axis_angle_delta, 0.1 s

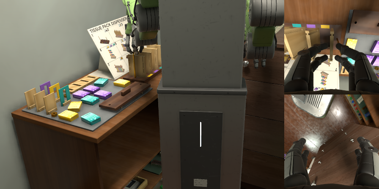R 369 -195 149, -1 0 -100, 87 50 0, 126, tips 18 -74 147, 18 74 147, -18 74 147, -18 -74 147. L 473 353 164, 1 0 -100, -95 31 -1, 18, tips 18 18 146, 18 -16 146, -18 -17 146, -18 17 146. Base. Camera -1168 -39 672, 89 20 -41, 19 -98 -7

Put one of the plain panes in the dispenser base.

right position: 0.0 0.0 0.0
left position: -1.4 1.4 2.7; rotation: -0.01 0.03 -1.00 4.3; gripper: 0.8; thumb: 0.0 -0.3 -0.1; index: 0.0 0.3 -0.2; middle: 0.0 0.4 -0.2; ring: 0.0 -0.5 -0.2
base: 0.0 0.0 0.0
